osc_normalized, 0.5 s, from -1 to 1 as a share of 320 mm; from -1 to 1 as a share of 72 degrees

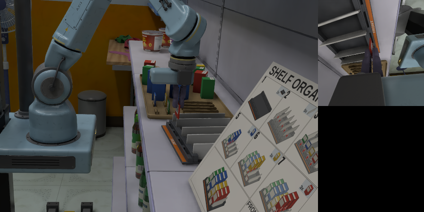R 413 -236 106, -1 0 -100, -100 -7 1, 4. Base. Camera 251 -1194 413, 11 94 -31, 99 -10 6

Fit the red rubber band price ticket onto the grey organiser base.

[0.033, -0.265, -0.047, 0.001, -0.003, 0.024, 1.00, 0.000, 0.000, 0.000]
